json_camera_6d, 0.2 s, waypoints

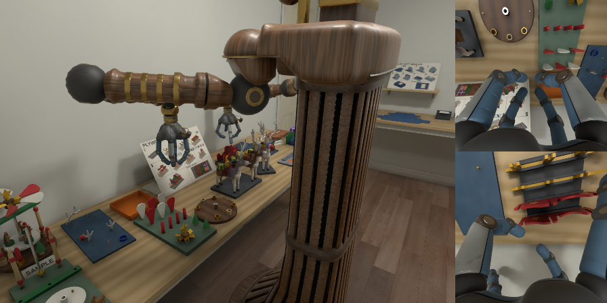R 5 -95 1907, 2 94 35, -99 6 -11, 40, tips 0 -30 163, 146 0 158, 0 29 163, -144 0 159. L -242 43 1228, 1 94 33, 9 33 -94, 30, tips 0 25 179, 25 0 179, 0 -25 179, -25 0 179. Base. Camera 711, -2 -93 -35
{"right": {"position": [0.005, -0.095, 1.907], "rotation": [0.125, 0.348, -0.929, -0.992, 0.062, -0.110], "gripper": 0.040, "thumb": [0.000, -0.030, 0.163], "index": [0.146, 0.000, 0.158], "middle": [0.000, 0.029, 0.163], "ring": [-0.144, 0.000, 0.159]}, "left": {"position": [-0.242, 0.043, 1.228], "rotation": [0.996, -0.036, 0.083, 0.090, 0.328, -0.940], "gripper": 0.030, "thumb": [0.000, 0.025, 0.179], "index": [0.025, 0.000, 0.179], "middle": [0.000, -0.025, 0.179], "ring": [-0.025, 0.000, 0.179]}, "base": [0.000, 0.000, 0.000]}

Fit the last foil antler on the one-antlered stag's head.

{"right": {"position": [0.005, -0.095, 1.907], "rotation": [0.125, 0.349, -0.929, -0.992, 0.063, -0.110], "gripper": 0.040, "thumb": [0.000, -0.030, 0.163], "index": [0.146, 0.000, 0.158], "middle": [0.000, 0.029, 0.163], "ring": [-0.147, 0.000, 0.158]}, "left": {"position": [-0.291, 0.061, 1.217], "rotation": [0.996, -0.025, 0.087, 0.090, 0.324, -0.942], "gripper": 0.031, "thumb": [0.000, 0.025, 0.179], "index": [0.025, 0.000, 0.179], "middle": [0.000, -0.025, 0.179], "ring": [-0.025, 0.000, 0.179]}, "base": [0.000, 0.000, 0.000]}
